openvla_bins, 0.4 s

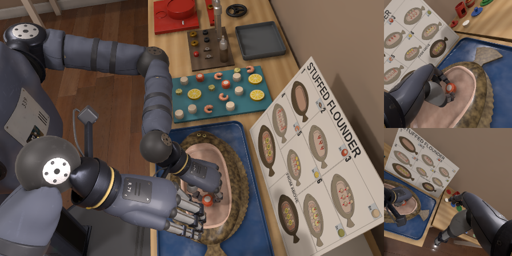R -48 147 550, 11 62 78, 99 -7 -9, 96, tips 15 -12 123, 21 106 124, 4 106 125, -13 107 122, -28 104 102. L 40 184 852, 11 61 78, -97 -10 22, 13, tips 15 -28 124, 15 -67 125, 6 -45 63, -10 -43 56, -22 -42 51. Base. Camera 824, -11 -62 -78

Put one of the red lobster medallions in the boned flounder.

128 128 128 128 128 128 255 128 128 128 128 128 128 128 128 128 128 128 128 128 128 128 128 128 127 128 128 128 42 127 139 131 126 118 130 128 128 128 128 128 128 128 128 128 128 128 128
